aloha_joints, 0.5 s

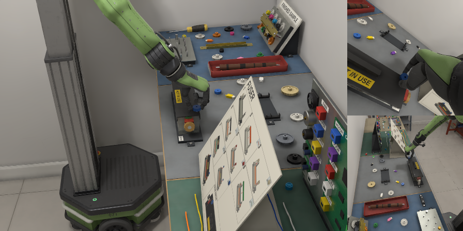R joints -53 91 76 13 94, 362 -596 98, 0 1 -100, 100 -5 0, 10, tips 15 28 124, 16 62 125, 7 45 70, -10 41 62. Torso joints 834. Base. Camera 175 -1815 843, 8 84 -53, 99 -13 -6
[-0.924, 1.592, 1.325, 0.220, 1.636, 0.11, 0.015, 0.028, 0.124, 0.016, 0.062, 0.125, 0.007, 0.045, 0.070, -0.010, 0.041, 0.062, 0.834, 0.000, 0.000, 0.000]

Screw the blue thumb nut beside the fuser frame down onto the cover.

[-0.925, 1.593, 1.325, 0.221, 1.639, 0.13, 0.001, 0.029, 0.124, 0.028, 0.063, 0.125, 0.007, 0.045, 0.070, -0.010, 0.041, 0.062, 0.834, 0.000, 0.000, 0.000]
